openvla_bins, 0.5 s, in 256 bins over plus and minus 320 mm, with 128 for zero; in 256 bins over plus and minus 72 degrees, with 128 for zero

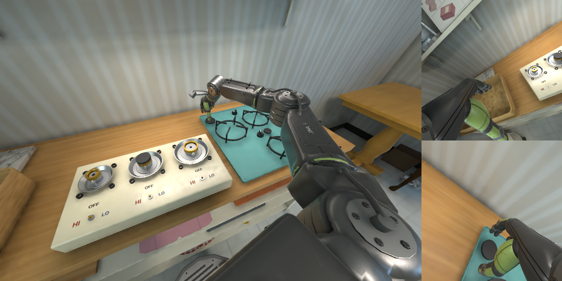R -24 -144 779, 0 74 68, -35 -63 69, 73, tips 15 3 125, 24 91 125, 7 91 125, -10 40 66, -21 39 60. L -478 83 16, 0 73 68, 52 58 -62, 96, tips 15 12 123, 21 -106 124, 4 -106 125, -13 -107 122, -28 -104 102. Base. Head -32 43. Camera 1360, 0 -73 -68

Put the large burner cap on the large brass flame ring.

136 123 140 128 138 138 194 128 128 128 128 128 128 128 128 128 128 128 128 128 128 128 128 128 128 128 128 128 255 128 128 128 128 128 128 128 128 128 128 128 128 128 128 128 128 128 128 128 128
